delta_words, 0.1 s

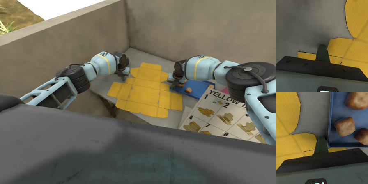R 266 576 437, 0 100 0, 97 0 -23, 0. L -120 576 518, 0 100 0, 97 0 -23, 0. Base. Camera 588, 0 83 56, 100 0 0

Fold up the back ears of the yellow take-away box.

R left 3 down 3 away 1 tipaway 0 L right 1 down 2 away 1 open 1 B500500500
